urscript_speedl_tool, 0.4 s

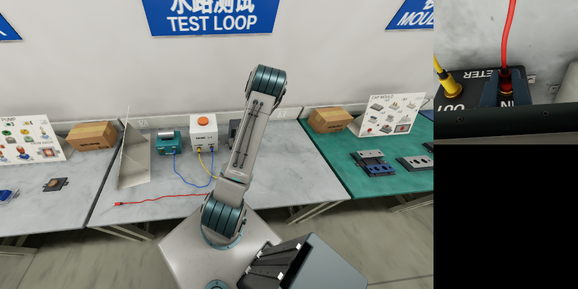R 125 744 597, -3 94 34, -99 0 -10, 15. Base. Head -42 50. Camera 805, 0 77 64, 100 0 0

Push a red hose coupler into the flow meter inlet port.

speedl(in_tool([0.000, 0.000, 0.001, 0.00, 0.00, 0.00]), a=5)
rq_move(254)
set_base([0.000, 0.000, 0.000])
set_head([0.00, 0.00])
